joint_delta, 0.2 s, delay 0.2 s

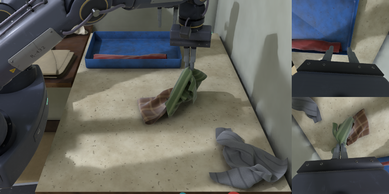R joints -26 67 4 42 -23 79 -39, 616 45 161, 5 0 -100, -95 32 -5, 3. L joints 18 48 11 51 -28 78 -103, 608 388 153, 0 0 -100, 99 -12 0, 46. Torso joints 489. Base. Camera 398 -712 611, 9 80 -59, 99 -11 0

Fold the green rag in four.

R500500500499500501500501
